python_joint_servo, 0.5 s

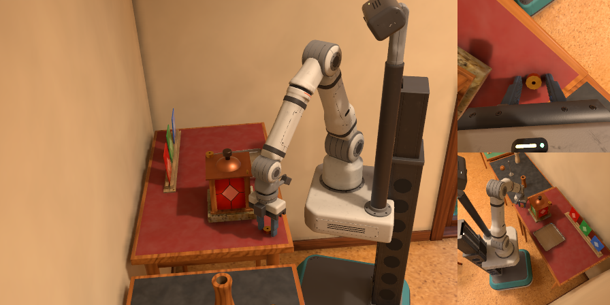R joints -64 19 121 0 40 0, 250 393 15, 1 1 -100, -90 43 0, 42. Torso joints 417. Base. Camera -48 1533 997, 29 -81 -51, -95 -30 -6
arm.servo_j([-1.120, 0.325, 2.104, -0.003, 0.703, 0.001])
arm.gripper.move(0.042)
torso.move(0.417)
base.move(0.000, 0.000, 0.000)

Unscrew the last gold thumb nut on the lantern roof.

arm.servo_j([-1.081, 0.299, 1.931, 0.004, 0.906, 0.298])
